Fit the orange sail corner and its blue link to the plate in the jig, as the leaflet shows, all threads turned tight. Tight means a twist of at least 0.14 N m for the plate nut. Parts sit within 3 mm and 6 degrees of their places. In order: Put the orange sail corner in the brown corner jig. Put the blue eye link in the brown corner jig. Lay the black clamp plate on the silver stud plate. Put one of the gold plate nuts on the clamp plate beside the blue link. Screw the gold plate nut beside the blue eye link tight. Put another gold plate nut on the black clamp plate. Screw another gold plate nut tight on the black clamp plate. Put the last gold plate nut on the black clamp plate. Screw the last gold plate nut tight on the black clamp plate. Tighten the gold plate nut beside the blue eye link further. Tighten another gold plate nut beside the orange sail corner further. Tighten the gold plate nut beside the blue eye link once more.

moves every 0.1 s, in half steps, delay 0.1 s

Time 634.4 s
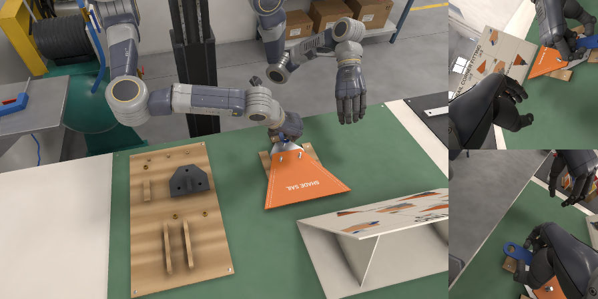C552 R540667397494598519597502522013t517527607i517565608m506545563r490542556l478541551e441609374 L584650399525593471533520592030t515476625i521431626m504431625r488430622l473428609e547661476

hold
hold
R496498503
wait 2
R498504502
R499508504
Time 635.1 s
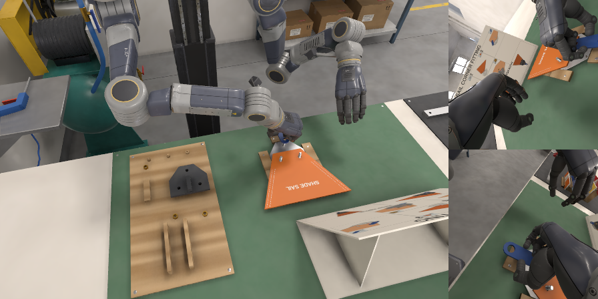C552 R540667397494598519597502522013t517527607i517565608m506545563r490542556l478541551e441609374 L584650399525593471533520592030t515476625i521431626m504431625r488430622l473428609e547661476

R498512502
R498510500e500498500
R498506502e502498500
R498500502
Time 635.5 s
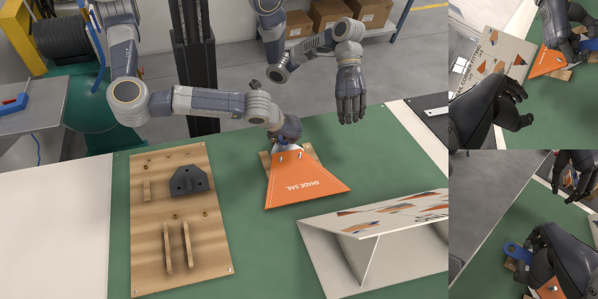C552 R540670397494598519597502522013t517527607i517565608m506545563r490542556l478541551e441609374 L584650399525593471533520592030t515476625i521431626m504431625r488430622l473428609e548661476

hold
hold
hold
R498506500
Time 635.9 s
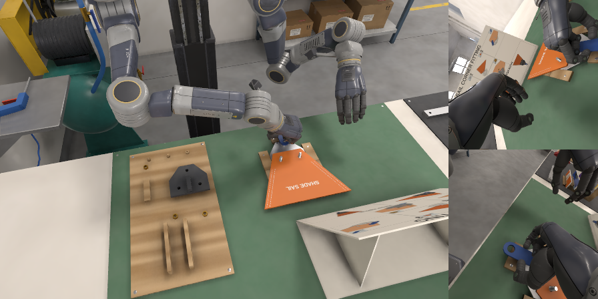C552 R540670397494598519597502522013t517527607i517565608m506545563r490542556l478541551e441610374 L584650399525593471533520592030t515476625i521431626m504431625r488430622l473428609e548661476

R498512500
R496516503
R496516503
hold
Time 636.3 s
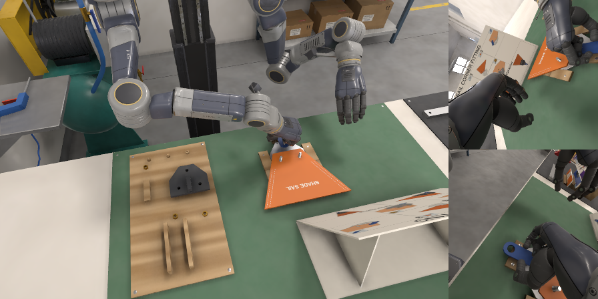C552 R540673397494598519597502522013t517527607i517565608m506545563r490542556l478541551e441611375 L584650399525593471533520592030t515476625i521431626m504431625r488430622l473428609e548661476

hold
hold
hold
Rt499505498i501494497r500501500
Rt500502499i501498499
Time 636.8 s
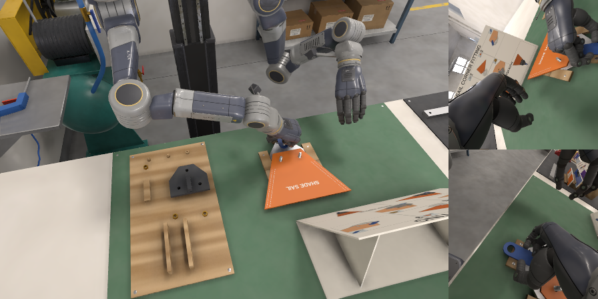C552 R540673397494598519597502522013t517527607i517565608m506545563r490542556l478541551e441612375 L584650399525593471533520592030t515476625i521431626m504431625r488430622l473428609e548661476

Rt500499500i500501500r500499500
Rt500497500i499502500r500499500
Rt500496501i499504500
R498500502t500492501i499509500m500499503r500499502l500499502
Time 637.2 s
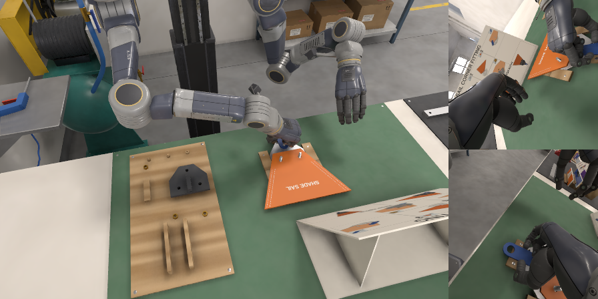C552 R540673397494598519597502522016t516525607i517567608m506545563r490542556l478541551e441612375 L584650399525593471533520592030t515476625i521431626m504431625r488430622l473428609e548661476

Rt500494500m500500506r500499503l500499503
Rt500497498m500500506r500499507l501498506
Ri500501499m500500506l500500504
Rt500500499m500499505l500500502
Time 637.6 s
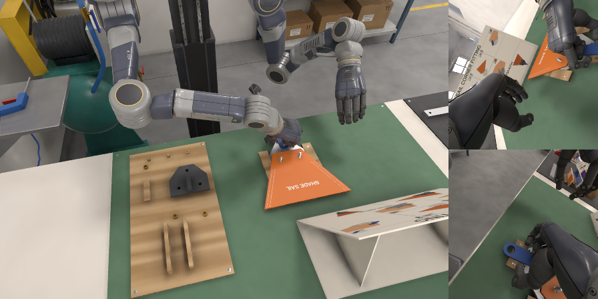C552 R540674397494598519597502522026t516519607i516575608m506545569r491540561l478540555e442612375 L584650399525593471533520592030t515476625i521431626m504431625r488430622l473428609e548661476

R496496501m500499504r499500503l500500502
R498480500m500499503
R498464500r500500502
R498450502m500500501l500500502e498470492
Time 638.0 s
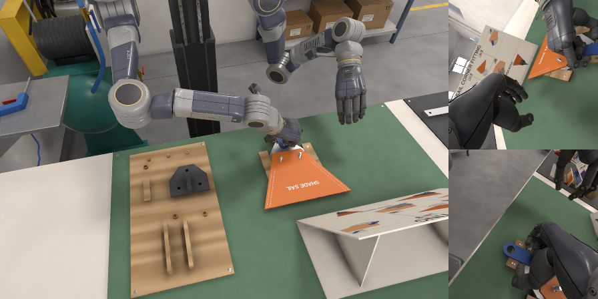C552 R540671397494598519597502522025t516519606i517574607m506543574r490540565l478540558e441610375 L584650399525593471533520592030t515476625i521431626m504431625r488430622l473428609e548661476

R496444503r500500501e500468492
R496450503l501500501e499474494
R498462502e499482496
R498478502l501499501e502488498
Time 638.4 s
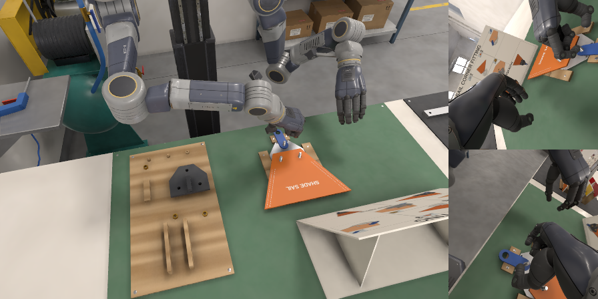C552 R540661397494598519597502522025t516519606i517574607m506543574r490540566l478540559e441605373 L584650399525593471533520592030t515476625i521431626m504431625r488430622l473428609e547661475

hold
hold
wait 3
Rt501499504i500504506m500500504
Rt503491513i501513515m499505523
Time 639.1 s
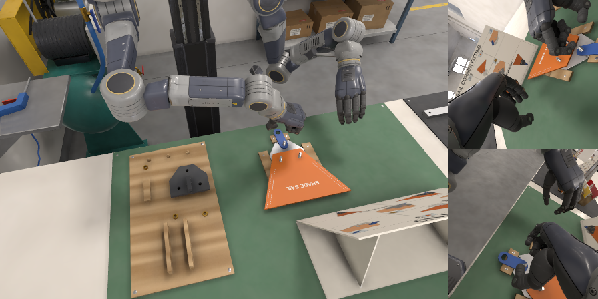C552 R540658397494598519597502522025t516519606i517574607m506543574r490540566l479539560e441603373 L584650399525593471533520592030t515476625i521431626m504431625r488430622l473428609e547661476

Rt501480517i503524517m498528544
Rt498473512i505525510m499552544
Rt497478505i505514503m499553528
Rt499488500i505506499m502538508
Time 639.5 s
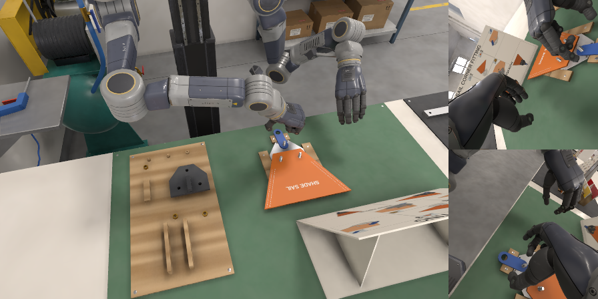C552 R540659397494598519597502522067t518501623i519598625m504566617r490540566l479539560e441603373 L584650399525593471533520592030t515476625i521431626m504431625r488430622l473428609e547661476

Rt499495499i503503499m502519500
hold
Rm501503500
hold
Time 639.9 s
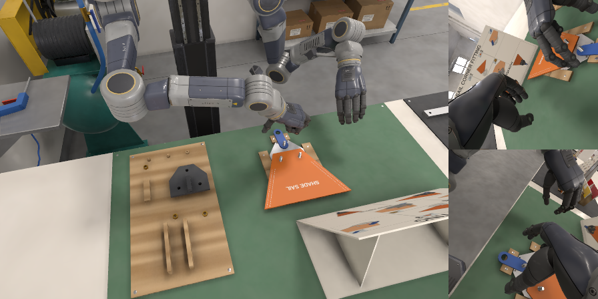C552 R540659397494598519597502522096t515488623i524606624m506606625r490540566l479539560e441603373 L584650399525593471533520592030t515476625i521431626m504431625r488430622l473428609e547661476

hold
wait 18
R496484501
R494468499500502498500t500510502i500492502m500496500
R482458493495502495500t500518501i500484501m500488500
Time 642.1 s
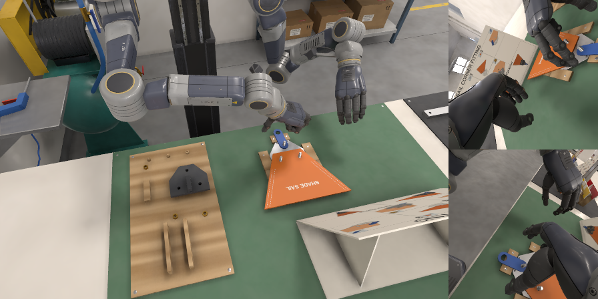C552 R540656397494598519598502522096t515488623i524606624m506606625r490540566l479539560e441603373 L584650399525593471533520592030t515476625i521431626m504431625r488430622l473428609e547661476

R467460486488500492500i500485501m500488500
R444470474481500483500t500512500i500489500m500488500e424482488
R424482464474502479500t500513500i500488500m500488500e395486492
R413490460471502477500t500516500i500488500m500488500e382498502
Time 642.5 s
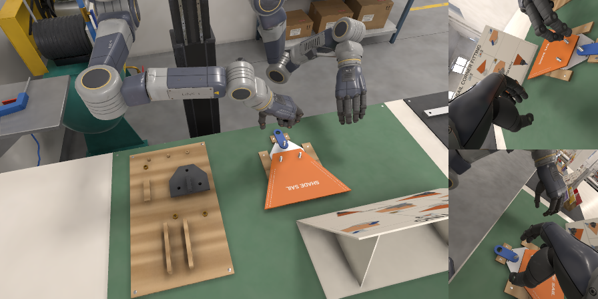C552 R529649390506600505597493521065t515508624i524587626m506590625r490540566l479539560e424598370 L584650399525593471533520592030t515476625i521431626m504431625r488430622l473428609e547661475

R411494460471502477500t500515500i500489500m500488500e376506513
R413496460474500481500t500511500i500488500m500488500e386510524
R417496459479500486500t500507500i500489500m500488500e394514532
R416498457486500492500t500501500i500494500m500489500e406516538
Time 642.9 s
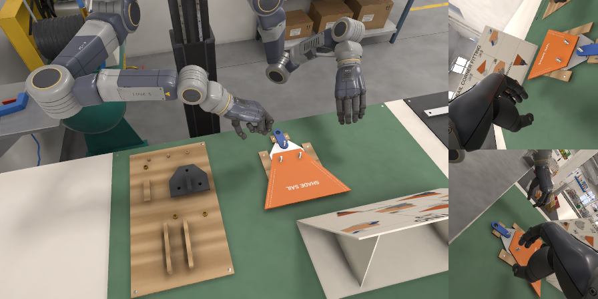C552 R513648381520597488596483523037t515523624i524573626m506577625r490540566l479539560e404599373 L584650399525593471533520592030t515476625i521431626m504431625r488430622l473428609e548661476

R416500455493500497500t500502500i500496500m500495500e418510540
R418500453498500502500t500499500m500499500
R420502452504500509500t500508499i500494499m500498499r500500499l500501499
R422504452511500516500t500501500i500499500m500498500r501500500
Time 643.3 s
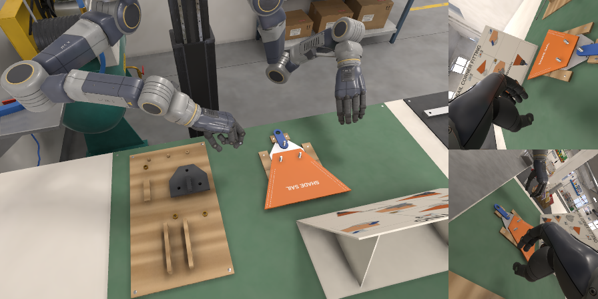C552 R495648370521596483596483523029t515525624i524567626m506570625r490540566l479539560e385602381 L584650399525593471533520592030t515476625i521431626m504431625r488430622l473428609e548661476

R422506452516500519500t500507499i500497499m500496499r500500499e482488512
R424506451518500521500t500498500i500502500m500499500r500500501
R426508455516500521500i500502500l500499501
R443518466511500516500
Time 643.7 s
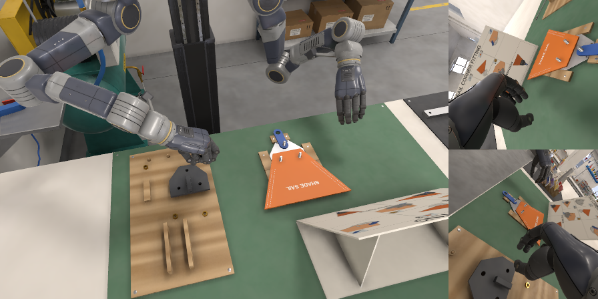C552 R475650358505600496597496522023t515528624i524566625m506567625r490540566l479539559e379601385 L584650399525593471533520592030t515476625i521431626m504431625r488430622l473428609e547661476

R463528479508502511500
R484532491e506504497
R496528499r500500499
R498516500
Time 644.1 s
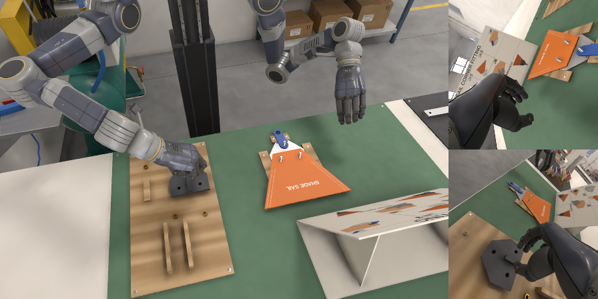C552 R470656355501600500598499521025t515527624i524567625m506567625r490540567l479539560e379602385 L584650399525593471533520592030t515476625i521431626m504431625r488430622l473428609e547661476

hold
hold
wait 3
R503498504
hold
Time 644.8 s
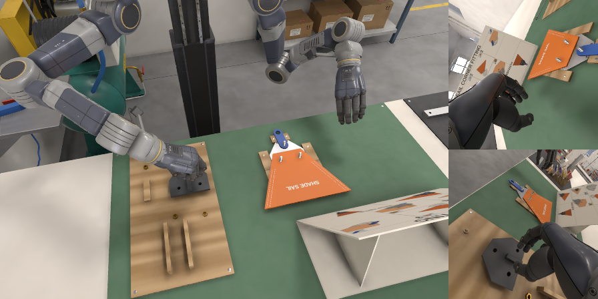C552 R470657355500600500598500521025t515527624i524567625m506567625r490540566l479539560e379602385 L584650399525593471533520592030t515476625i521431626m504431625r488430622l473428609e547661476

hold
hold
R496518503500498502500
R494536503
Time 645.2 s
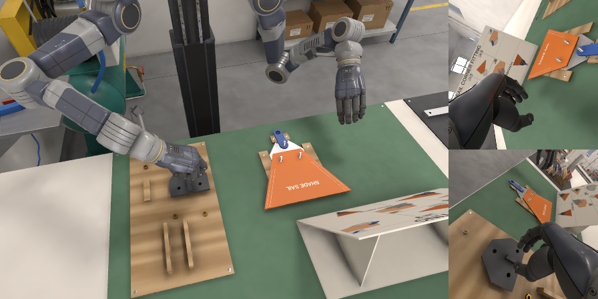C552 R470657355500600500598500521025t515527624i524567625m506567625r490540566l478539560e379603385 L584650399525593471533520592030t515476625i521431626m504431625r488430622l473428609e547661476

R496540503
R498534500
R500520502
hold
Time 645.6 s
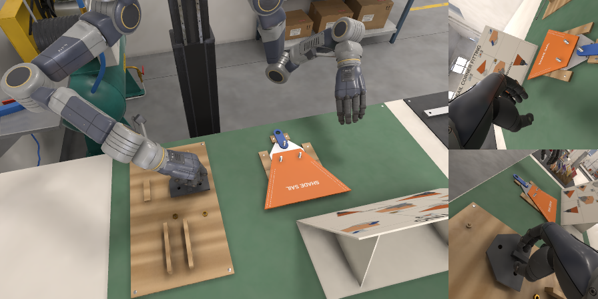C552 R470666355500600500598500522025t515527624i524567625m506567625r490540566l479539560e380607386 L584650399525593471533520592030t515476625i521431626m504431625r488430622l473428609e547661476

hold
Rt500503500i500497500m500497500
Ri500496500m500496500
Rt500503500
Rt500503500i500496500m500496500
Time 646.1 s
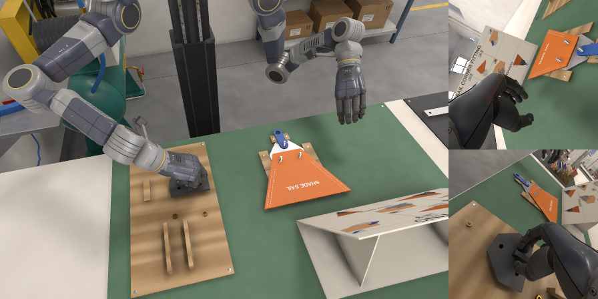C552 R470666355500600500598500522021t515529624i524565625m506565625r490540566l479539560e380607386 L584650399525593471533520592030t515476625i521431626m504431625r488430622l473428609e547661476

Ri500496500m500496500
Rt500503500i500496500m500496500
Rt500503500i500495500m500496500
Rt500503500i500495500m500496500
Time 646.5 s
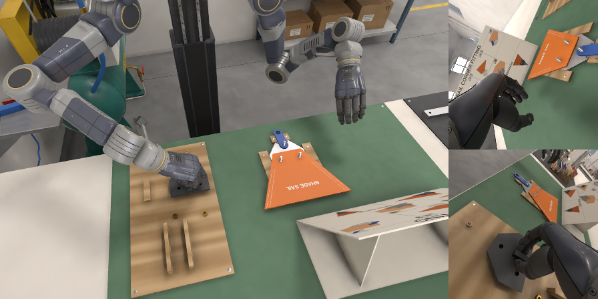C552 R470666355500600500598500522013t515532624i524560625m506560625r490540566l478539560e380607386 L584650399525593471533520592030t515476625i521431626m504431625r488430622l473428609e547661476

Rt500503500i500495500m500496500
Rt499500500i500499500m500500499
Rt500506498i499498499m500499499r500500499l500501499
Rt501513496i499496498m500496498r500500497l501500497
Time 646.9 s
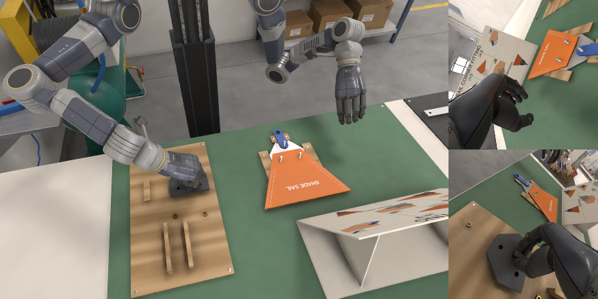C552 R470666355500600500598500522010t515533624i524557626m506558625r490540566l478539560e380607386 L584650399525593471533520592030t515476625i521431626m504431625r488430622l473428609e547661476

Rt502516495i498493497m499494498
R498492502t502514495r500500497l501501497
R498484502t501514495i499492497m499493497r500500497l501501497e499486496
R500478502
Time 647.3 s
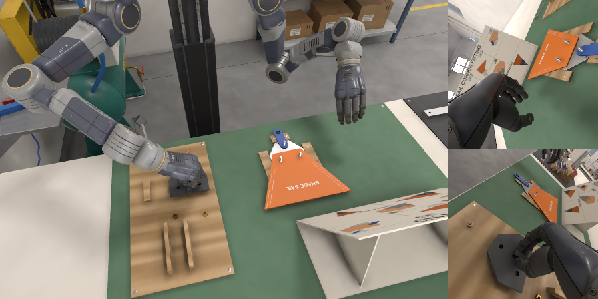C552 R470665355500600500598500522007t515535624i523557625m506557625r490540563l479539556e380607386 L584650399525593471533520592030t515476625i521431626m504431625r488430622l473428609e547661475

R500474502r500500497l500500498
R500470502r500500497l500500498
R498472502
R498482502r500501498l500501498
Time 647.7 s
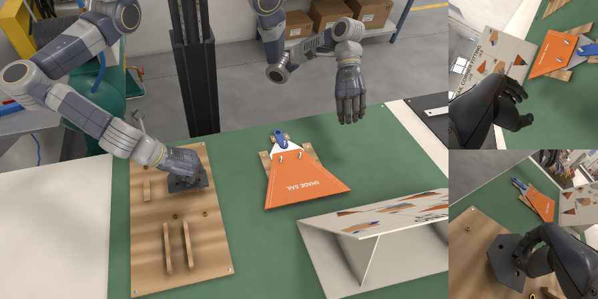C552 R470659355500600500598500522007t515535624i524557625m506557625r490540559l479540553e379603386 L584650399525593471533520592030t515476625i521431626m504431625r488430622l473428609e548661476

R500492502
hold
Ri498492497r499501499l500501499
R500496502
R503480504
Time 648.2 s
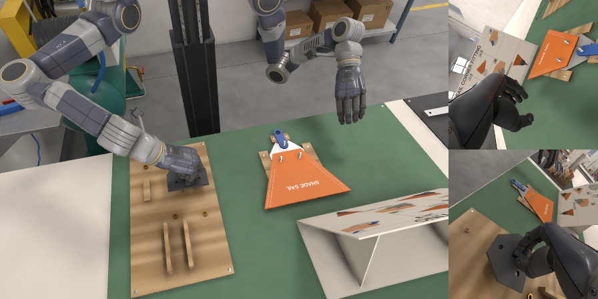C552 R470658355500600500598500522007t515535624i524557625m506557625r490541557l478541552e379603385 L584650399525593471533520592030t515476625i521431626m504431625r488430622l473428609e548661476

R512464508500500498500r500501499
R542464516495500495500e512482488
R572474527492500491500e526488479
R590484534490500490500e541494472
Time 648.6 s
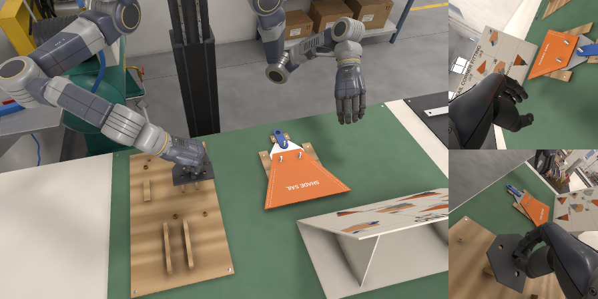C552 R479652358503600497598497522007t515535624i524557625m506557625r490542556l478542551e382600383 L584650399525593471533520592030t515476625i521431626m504431625r488430622l473428609e547661475

R596488535490500490500e545496471
R598490534492500489500e559490466
R599494536495500493500
R599496536497502496500
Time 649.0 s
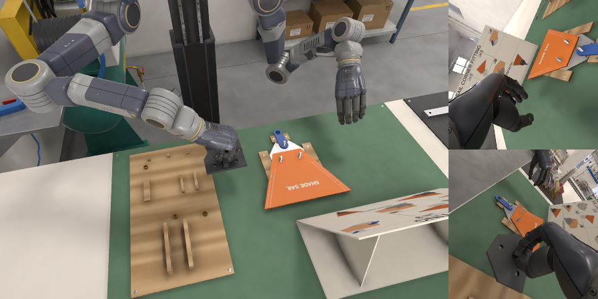C552 R501650366510599491597492522007t515535624i524557625m506557625r490542556l478542551e395598375 L584650399525593471533520592030t515476625i521431626m504431625r488430622l473428609e548662476

R600498534502502498500e590492471
R600500532504500501500e601490475 Le496498499
R600502532507500505500e610494481
R600504534512500508500e616498490
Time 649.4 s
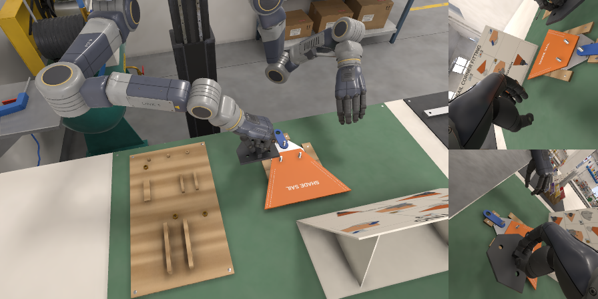C552 R523651373508600495597494522007t515535624i524557625m506557625r490542556l478542551e417596370 L584650399525593471533520592030t515476625i521431626m504431625r488430622l473428609e547661475

R600504532514500510500e614500501
R585514529512500508500e603508509
R568526524509500506500e582516515
R537534513
